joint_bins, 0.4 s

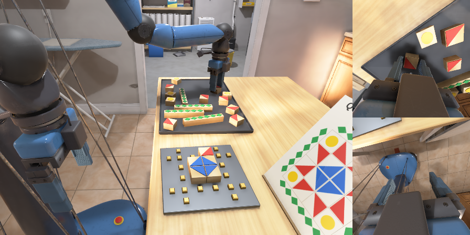R joints 10 -49 144 1 -89 -10, 171 -228 108, 10 0 -99, 0 -100 0, 94. L joints 19 23 69 0 -92 -61, 544 378 33, 0 0 -100, -66 -75 0, 45. Torso joints 802. Base. Camera 348 -501 406, 2 85 -52, 100 -2 1

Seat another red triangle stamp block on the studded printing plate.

128 128 128 128 128 128 255 128 129 125 128 130 128 122 128 128 128 128
